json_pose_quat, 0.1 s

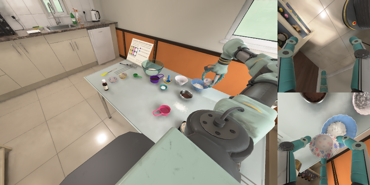R 160 -796 120, 0 0 -100, 40 -91 0, 75, tips 0 -46 146, 40 23 147, -39 22 147. L 65 621 141, 0 0 -100, -1 -100 0, 142, tips 0 82 147, 71 -41 147, -71 -41 147. Base. Head -40 45. Camera 80 -55 548, 55 -46 -70, -64 -77 0
{"right": {"position": [0.160, -0.796, 0.120], "rotation": [0.002, 0.978, 0.207, 0.002], "gripper": 0.075, "thumb": [0.000, -0.046, 0.146], "index": [0.040, 0.023, 0.147], "middle": [-0.039, 0.022, 0.147]}, "left": {"position": [0.065, 0.621, 0.141], "rotation": [0.002, -1.000, 0.004, -0.002], "gripper": 0.142, "thumb": [0.000, 0.082, 0.147], "index": [0.071, -0.041, 0.147], "middle": [-0.071, -0.041, 0.147]}, "base": [0.000, 0.000, 0.000], "head": [-0.699, 0.781]}

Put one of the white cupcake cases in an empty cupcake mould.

{"right": {"position": [0.161, -0.795, 0.121], "gripper": 0.073, "thumb": [0.000, -0.045, 0.146], "index": [0.039, 0.023, 0.147], "middle": [-0.038, 0.022, 0.147]}, "left": {"rotation": [0.002, -1.000, 0.003, -0.001]}, "base": [0.030, 0.026, -0.077], "head": [-0.697, 0.780]}
